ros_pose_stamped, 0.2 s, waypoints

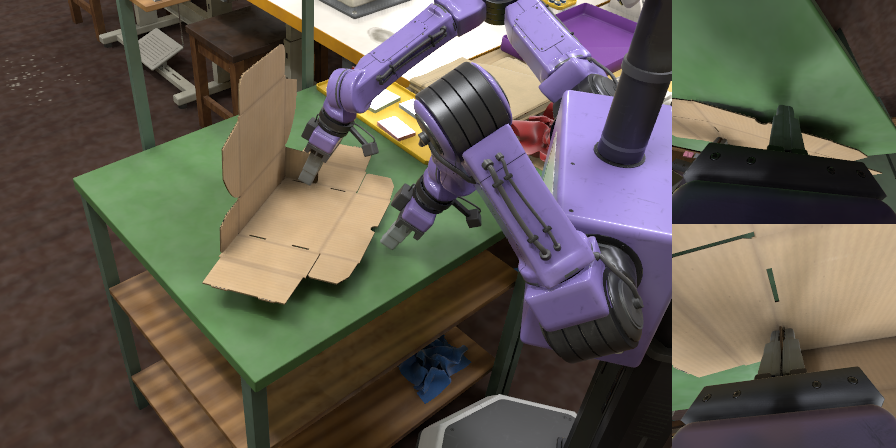R 566 -219 20, 36 13 -93, 4 99 16, 7. L 363 -63 31, 46 -2 -89, 5 100 0, 0. Base. Camera 226 894 884, 18 -74 -65, -96 -26 3
right_pose: {position: {x: 0.5657, y: -0.2189, z: 0.0197}, orientation: {x: 0.034, y: 0.981, z: 0.073, w: 0.179}}
right_gripper: {position: 0.0065}
left_pose: {position: {x: 0.3625, y: -0.0632, z: 0.0312}, orientation: {x: 0.024, y: 0.971, z: -0.006, w: 0.238}}
left_gripper: {position: 0.0000}
base: {forward: 0.0000, left: 0.0000, turn_left: 0.000}

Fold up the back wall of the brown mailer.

right_pose: {position: {x: 0.5654, y: -0.2234, z: 0.0150}, orientation: {x: 0.056, y: 0.968, z: 0.173, w: 0.175}}
right_gripper: {position: 0.0000}
left_pose: {position: {x: 0.3786, y: -0.0672, z: 0.0225}, orientation: {x: 0.024, y: 0.959, z: -0.007, w: 0.283}}
left_gripper: {position: 0.0004}
base: {forward: -0.0001, left: 0.0000, turn_left: 0.000}
